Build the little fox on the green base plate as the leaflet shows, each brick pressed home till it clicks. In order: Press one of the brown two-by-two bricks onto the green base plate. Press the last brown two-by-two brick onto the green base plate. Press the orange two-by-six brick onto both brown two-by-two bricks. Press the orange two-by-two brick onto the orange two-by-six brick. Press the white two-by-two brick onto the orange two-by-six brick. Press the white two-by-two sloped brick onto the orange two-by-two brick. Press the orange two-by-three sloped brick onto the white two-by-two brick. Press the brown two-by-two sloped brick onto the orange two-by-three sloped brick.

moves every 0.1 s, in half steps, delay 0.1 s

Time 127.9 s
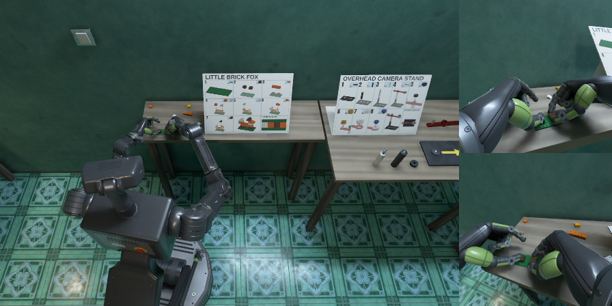C558 R423827497429571500497496600003t516535624i516560624m507544563r490543556l478542551e491833414 L412825500565563543512547413015t514474624i515431626m506457574r490460566l479461559e353856409

hold
hold
hold
R503498500t500508498i501493498
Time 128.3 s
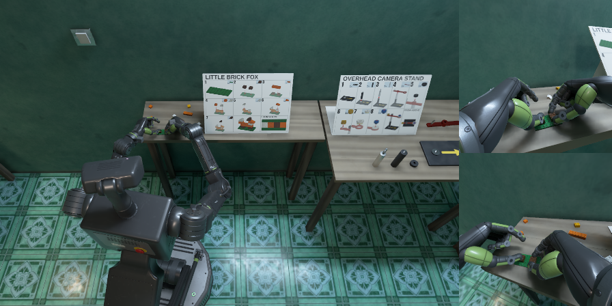C558 R424827497429571500497496600003t516535624i516560624m507544563r490543556l478542551e491833414 L412825500565563543512547413015t515474624i515431626m506457574r490460566l479461559e353856409

R501496498501502498500t500501500i500499500e513490503
R498494499502502486500t500498500i500502500e520472514
R497492497503500471500t500498500i500502500
R496488499501500464500
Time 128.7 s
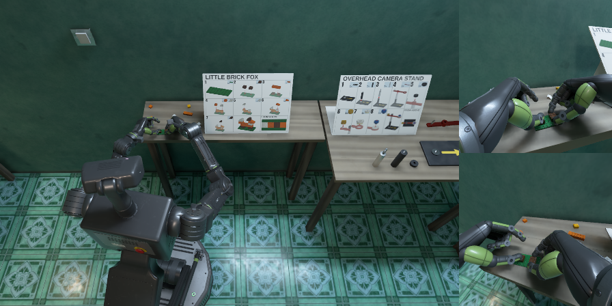C558 R424827497434576501497496600006t516533624i516562625m507544563r490543556l478542551e493830415 L412825500565563543512547413016t515474624i515431626m506457574r490460566l479461559e353855409

R496482499501502464500
R496478499501502464500i500499500 L501502498
R497478500501500467500t500498500m500499504r500499502l500499501 Lt496510501
R499484502502500478500t499497500i499501500m500499507r500498506l500500503 L500504497t496510500
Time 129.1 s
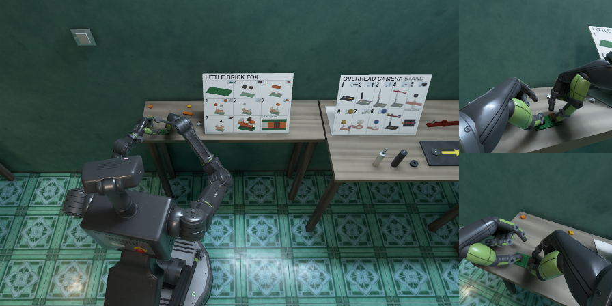C558 R424824497456590502497496600007t516532624i516562625m507544563r490543556l478542551e492821422 L412824500565563543512547413016t514475625i515431626m506457574r490460566l479461559e353855409

Rm499499508r500499504l500499503 L500504497
Ri499502500r500497504l501497504
Rm499500505r500498504l501498504
Rm500500502 Lt496508501
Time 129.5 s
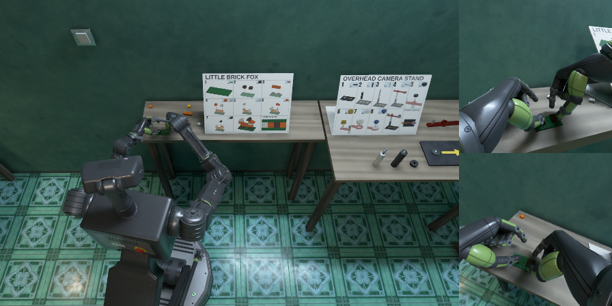C558 R424823498462593503497495600010t515529624i515565625m506543572r490540563l479539556e490818424 L412824500565563542512547413017t515476624i515431626m506457574r490460566l479461559e353855409

Rm500500502 L501502498
R500498497m500501501r500501502l500500502
Lt496507501
R500498497 Lt496506501
Rm500500501
hold
Lt496506500
R500498500498500499500t499505500i500497500 Lt497505500
